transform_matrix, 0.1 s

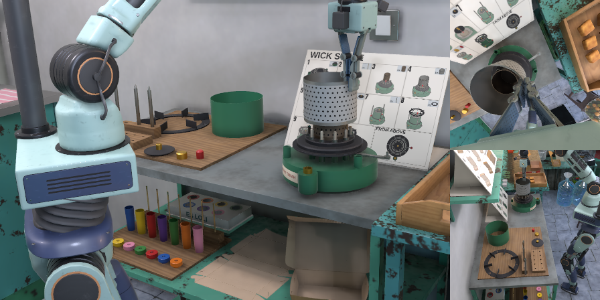R 629 25 1111, 0 1 -100, 39 -92 -1, 1. Base. Camera -43 -1182 1408, 27 91 -31, 95 -30 -5
matrix: 0.922 0.386 0.001 0.629 0.386 -0.922 0.007 0.025 0.004 -0.006 -1.000 1.111; gripper: 0.001
base: 0.000 0.000 0.000

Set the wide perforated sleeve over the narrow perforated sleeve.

matrix: 0.922 0.386 0.000 0.628 0.386 -0.922 0.009 0.025 0.004 -0.008 -1.000 1.107; gripper: 0.000
